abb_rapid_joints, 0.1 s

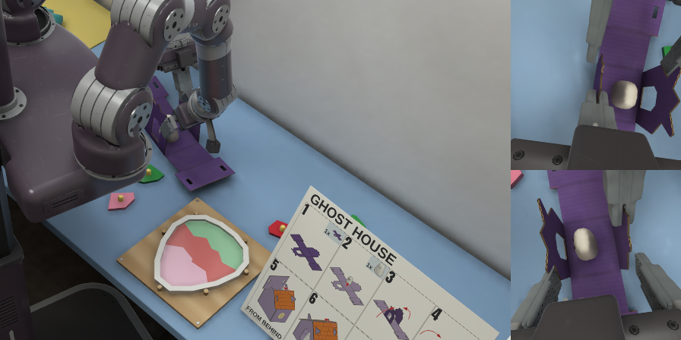R joints -23 35 70 64 -80 -29 16, 363 56 82, 4 53 -85, 100 -2 3, 94. L joints 7 59 20 98 76 30 -173, 403 123 93, -2 -49 -87, -100 3 1, 2. Torso joints 855. Base. Camera -377 -1076 1419, 44 52 -74, 82 -56 10
T_ROB_R: MoveAbsJ [-23.3,35.2,70.5,63.8,-79.7,-28.6,16.4], vmax, fine, tool0;
T_ROB_R: g_MoveTo 94.0;
T_ROB_L: MoveAbsJ [7.2,58.8,20.4,97.7,75.6,30.1,-173.4], vmax, fine, tool0;
T_ROB_L: g_MoveTo 1.6;
Set_torso [855.4];
Set_base [0.0,0.0,0.0];

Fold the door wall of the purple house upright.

T_ROB_R: MoveAbsJ [-20.3,44.8,64.2,65.2,-75.4,-34.2,8.6], vmax, fine, tool0;
T_ROB_L: MoveAbsJ [7.1,58.3,21.8,96.5,75.2,30.1,-172.9], vmax, fine, tool0;
T_ROB_L: g_MoveTo 0.0;
Set_torso [856.5];
Set_base [0.0,-0.2,0.0];
